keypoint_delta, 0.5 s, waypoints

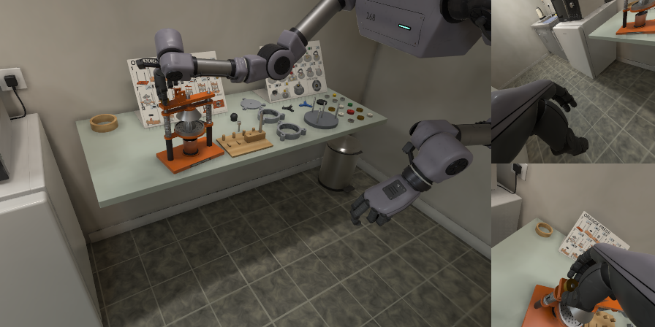R -248 432 950, 0 100 -1, -38 1 92, 26, tips 16 25 125, 22 66 125, 5 66 125, -12 43 55, -28 40 50. L 344 531 547, 8 98 19, 96 -12 25, 59, tips 15 -9 124, 24 -84 125, 5 -84 126, -11 -40 66, -27 -37 60. Base. Camera 1479, 3 58 81, 100 -6 0

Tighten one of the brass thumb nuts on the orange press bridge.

R501500499533501536465499469t499497500i500503500m500504500r500497507l501498506 L500500500504499502496500499t500500500i500500500m500500500r500499498l500500499 B500500500
